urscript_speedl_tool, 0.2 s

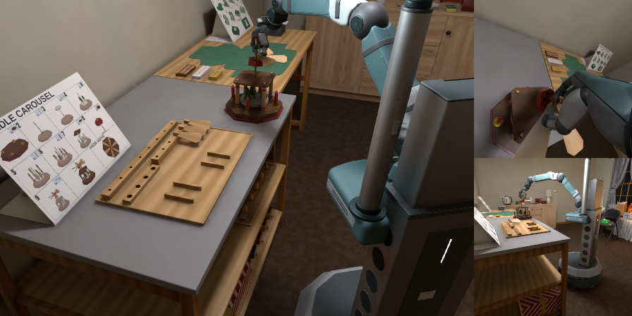R 80 489 1417, -4 100 -8, -45 5 89, 8, tips 18 30 107, 18 62 109, 6 45 64. Base. Camera 1486, 0 56 83, 100 1 0

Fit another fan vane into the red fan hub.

speedl(in_tool([0.002, 0.000, -0.006, 0.00, 0.00, 0.00]), a=5)
rq_move(235)
set_thumb([-0.001, -0.045, 0.023])
set_index([-0.008, 0.045, 0.023])
set_middle([0.000, 0.000, 0.000])
set_base([0.000, 0.000, 0.00])
